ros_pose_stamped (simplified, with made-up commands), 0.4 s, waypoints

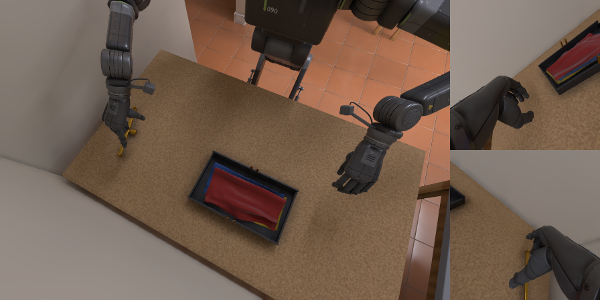R 604 -301 135, 0 1 -100, 100 3 0, 68, tips 15 -10 124, 16 103 125, 6 43 77, -10 40 66, -21 39 60. L 465 353 143, 18 1 -98, -98 1 -18, 30, tips 15 -24 124, 21 -69 125, 4 -69 125, -13 -69 122, -28 -71 109. Base. Camera 734 130 759, -31 -18 -93, -44 90 -3
right_pose: {position: {x: 0.6039, y: -0.3015, z: 0.1352}, orientation: {x: -0.696, y: -0.718, z: -0.003, w: 0.001}}
right_gripper: {position: 0.0680}
right_thumb: {thumb_x: 0.0153, thumb_y: -0.0103, thumb_z: 0.1236}
right_index: {index_x: 0.0162, index_y: 0.1029, index_z: 0.1248}
right_middle: {middle_x: 0.0058, middle_y: 0.0426, middle_z: 0.0768}
right_ring: {ring_x: -0.0099, ring_y: 0.0402, ring_z: 0.0660}
right_little: {little_x: -0.0215, little_y: 0.0393, little_z: 0.0599}
left_pose: {position: {x: 0.4651, y: 0.3531, z: 0.1428}, orientation: {x: -0.702, y: 0.707, z: -0.061, w: 0.065}}
left_gripper: {position: 0.0299}
left_thumb: {thumb_x: 0.0147, thumb_y: -0.0242, thumb_z: 0.1242}
left_index: {index_x: 0.0210, index_y: -0.0693, index_z: 0.1253}
left_middle: {middle_x: 0.0042, middle_y: -0.0689, middle_z: 0.1255}
left_ring: {ring_x: -0.0128, ring_y: -0.0694, ring_z: 0.1218}
left_little: {little_x: -0.0275, little_y: -0.0713, little_z: 0.1094}
base: {forward: 0.0000, left: 0.0000, turn_left: 0.000}

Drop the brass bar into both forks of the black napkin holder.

right_pose: {position: {x: 0.6021, y: -0.3068, z: 0.1312}, orientation: {x: -0.687, y: -0.727, z: -0.004, w: -0.003}}
right_gripper: {position: 0.0591}
right_thumb: {thumb_x: 0.0151, thumb_y: -0.0021, thumb_z: 0.1240}
right_index: {index_x: 0.0152, index_y: 0.0945, index_z: 0.1247}
right_middle: {middle_x: 0.0065, middle_y: 0.0439, middle_z: 0.0744}
right_ring: {ring_x: -0.0099, ring_y: 0.0402, ring_z: 0.0661}
right_little: {little_x: -0.0212, little_y: 0.0392, little_z: 0.0595}
left_pose: {position: {x: 0.4654, y: 0.3523, z: 0.1428}, orientation: {x: -0.702, y: 0.707, z: -0.061, w: 0.065}}
left_gripper: {position: 0.0302}
left_thumb: {thumb_x: 0.0149, thumb_y: -0.0248, thumb_z: 0.1243}
left_index: {index_x: 0.0210, index_y: -0.0685, index_z: 0.1252}
left_middle: {middle_x: 0.0042, middle_y: -0.0687, middle_z: 0.1255}
left_ring: {ring_x: -0.0128, ring_y: -0.0692, ring_z: 0.1218}
left_little: {little_x: -0.0273, little_y: -0.0712, little_z: 0.1095}
base: {forward: 0.0000, left: 0.0005, turn_left: 0.000}
